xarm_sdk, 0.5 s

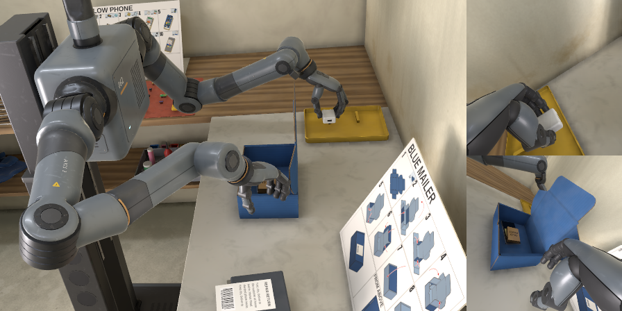R 436 -158 918, 6 7 -100, 68 73 9, 55, tips 16 11 123, 27 82 125, 6 82 124, -16 83 121. L 618 290 888, 2 -13 -99, -100 -4 -2, 34, tips 17 -20 124, 26 -71 124, 6 -71 124, -15 -69 121. Base. Camera 526 -1117 1686, -13 82 -55, 99 9 -10
right.set_servo_cartesian([435.8, -157.7, 918.3, 174.8, 0.0, 137.3])
right.set_gripper_position(487)
right.move_thumb(16.4, 10.9, 123.1)
right.move_index(26.8, 82.5, 124.7)
right.move_middle(5.6, 82.5, 124.2)
right.move_ring(-15.8, 82.6, 120.8)
left.set_servo_cartesian([617.7, 289.6, 888.0, -179.1, -7.5, -88.1])
left.set_gripper_position(304)
left.move_thumb(16.7, -20.1, 123.5)
left.move_index(25.7, -70.7, 124.5)
left.move_middle(5.6, -71.2, 124.2)
left.move_ring(-14.5, -68.7, 121.2)
base.move(0.0, 0.0, 0.0)

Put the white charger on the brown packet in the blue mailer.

right.set_servo_cartesian([436.0, -157.5, 918.3, 174.8, 0.0, 137.3])
right.set_gripper_position(491)
right.move_thumb(16.5, 10.7, 123.0)
right.move_index(27.0, 82.9, 124.6)
right.move_middle(5.6, 82.6, 124.1)
right.move_ring(-16.0, 82.8, 120.8)
left.set_servo_cartesian([598.5, 290.2, 896.3, -179.2, -7.6, -88.5])
left.set_gripper_position(170)
left.move_thumb(16.9, -27.4, 122.3)
left.move_index(25.7, -66.9, 123.7)
left.move_middle(5.6, -69.2, 123.6)
left.move_ring(-13.8, -66.5, 120.7)
